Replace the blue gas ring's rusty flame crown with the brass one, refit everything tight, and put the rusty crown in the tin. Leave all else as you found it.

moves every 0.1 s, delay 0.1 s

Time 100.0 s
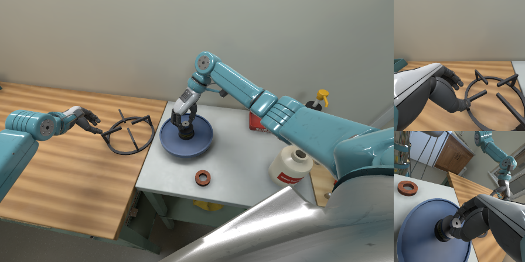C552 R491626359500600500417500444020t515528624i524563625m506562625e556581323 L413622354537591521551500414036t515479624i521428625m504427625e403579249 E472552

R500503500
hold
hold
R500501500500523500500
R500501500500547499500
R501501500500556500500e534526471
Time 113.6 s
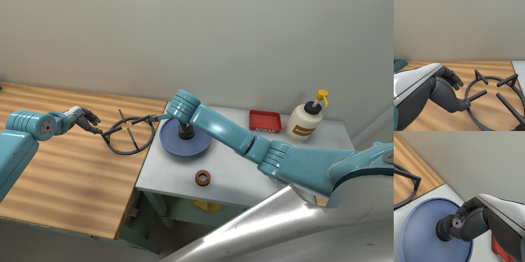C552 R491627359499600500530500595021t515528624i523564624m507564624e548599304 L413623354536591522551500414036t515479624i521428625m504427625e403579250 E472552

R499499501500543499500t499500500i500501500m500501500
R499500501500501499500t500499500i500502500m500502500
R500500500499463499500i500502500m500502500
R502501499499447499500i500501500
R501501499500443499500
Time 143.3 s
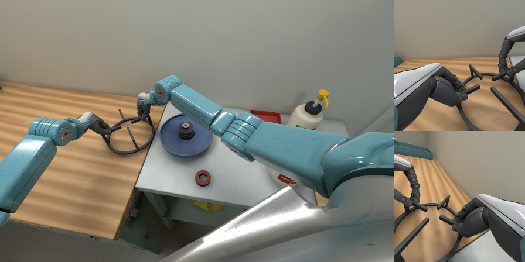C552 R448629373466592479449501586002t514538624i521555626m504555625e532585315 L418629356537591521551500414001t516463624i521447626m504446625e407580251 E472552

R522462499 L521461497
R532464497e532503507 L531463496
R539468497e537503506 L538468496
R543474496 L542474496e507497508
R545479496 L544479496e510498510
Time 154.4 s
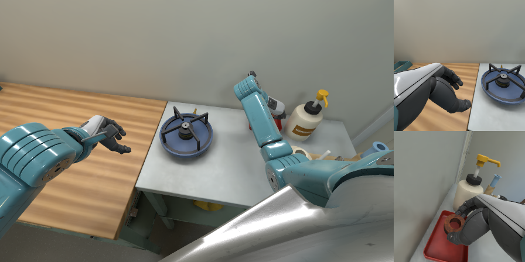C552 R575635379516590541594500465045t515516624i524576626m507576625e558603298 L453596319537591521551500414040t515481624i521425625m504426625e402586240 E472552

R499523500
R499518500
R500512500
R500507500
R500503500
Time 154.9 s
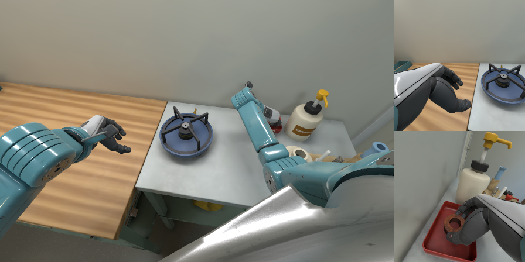C552 R575645380516590541594500465045t516516624i524576626m506575625e557603297 L453596319537591521551500414040t515481624i521425625m504426625e402586240 E472552

hold
Rt500520496
hold
Rt500515498i500493499m500493499
Rt501505500i500498500m500497500
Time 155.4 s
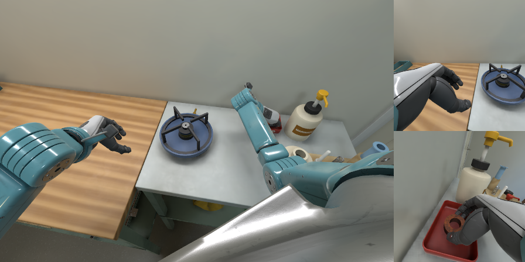C552 R575645380516590541594500465045t516516624i524576626m506575625e557603297 L453596319537591521551500414040t515481624i521425625m504426625e402586240 E472552

Rt501499500i500501500m500501500
Rt501499500i500502500m500501500
R500500500t500499500i500502500m500502500e504500501
R500493500t500498500i500503500m500503500
R501484500t500495500i500506500m500506500
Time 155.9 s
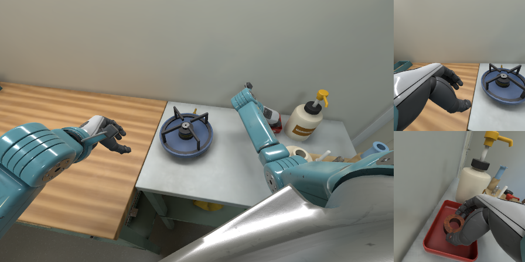C552 R575644379516590541594500465050t516513625i524578626m506578625e558603297 L453596319536591521551500414040t515481624i521425625m504426625e402585240 E472552

R501472499t499496500
R501463498t499498500i500503500
R503453495t499500500e498499502
R506446490e489500501
R509443483t500501500e490500500
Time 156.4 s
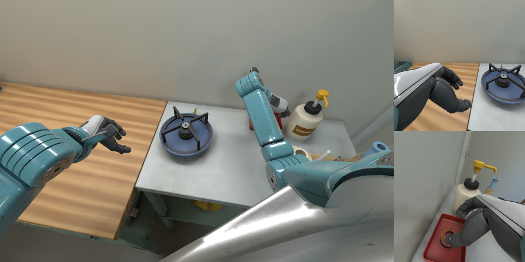C552 R576622377515590542594500465058t515510625i524583626m506583625e557603298 L453596319537591521551500414040t515481624i521425625m504426625e402585240 E472552

R511442478e488499502
R512446476e478498503
R512453477e472496505
R510466482e477495506
R507479488e486496505
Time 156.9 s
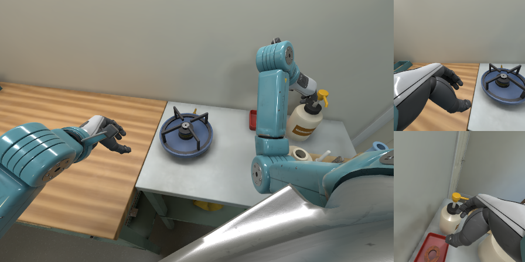C552 R582596365515590542594501465058t515510625i524583626m506583625e547602300 L453596319537591521551500414040t515481624i521425625m504426625e402585240 E472552

R503490495e494498503
hold
hold
hold
hold
hold
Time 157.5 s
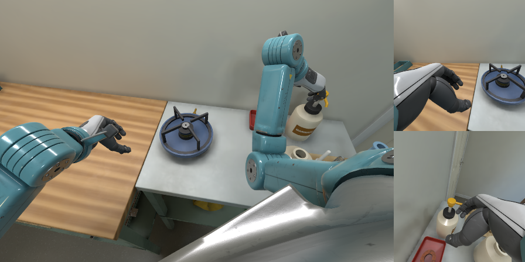C552 R583594364516590541594500465058t515510625i524583626m506583625e545601300 L453596319537591521551500414040t515481624i521425625m504426625e402585240 E472552

hold
R501500501
hold
hold
hold
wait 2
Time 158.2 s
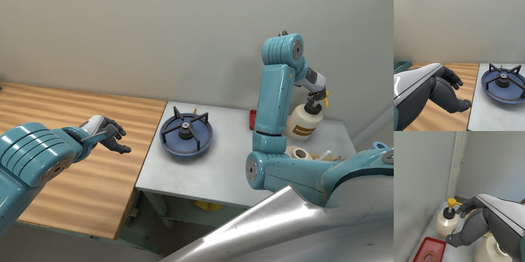C552 R583594364516590541594500465058t515510625i524583626m506583625e546601301 L453596319537591521551500414040t515481624i521425625m504426625e402585240 E472552

hold
hold
hold
hold
hold
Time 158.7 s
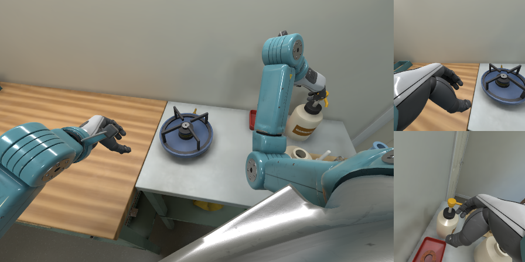C552 R583594364516590541594500465058t515510625i524583626m506583625e546601301 L453596319537591521551500414040t515481624i521425625m504426625e402585240 E472552

done
